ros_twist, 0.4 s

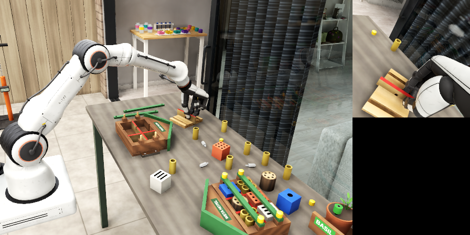R 815 225 46, 1 0 -100, 96 28 1, 3, tips 22 49 176, 34 73 178, 10 73 177, -14 58 85, -30 57 77. Base. Camera 86 -987 720, 42 79 -44, 89 -45 4

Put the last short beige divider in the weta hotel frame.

twist: {linear: {x: -0.071, y: -0.005, z: 0.103}, angular: {x: 0.00, y: 0.02, z: 0.04}}
gripper: {position: 0.000}
thumb: {thumb_x: 0.000, thumb_y: 0.000, thumb_z: 0.000}
index: {index_x: 0.000, index_y: 0.000, index_z: 0.000}
middle: {middle_x: 0.000, middle_y: 0.000, middle_z: 0.000}
ring: {ring_x: -0.002, ring_y: 0.002, ring_z: -0.009}
little: {little_x: -0.001, little_y: 0.003, little_z: -0.008}
cmd_vel: {linear: {x: 0.000, y: 0.000}, angular: {z: 0.000}}
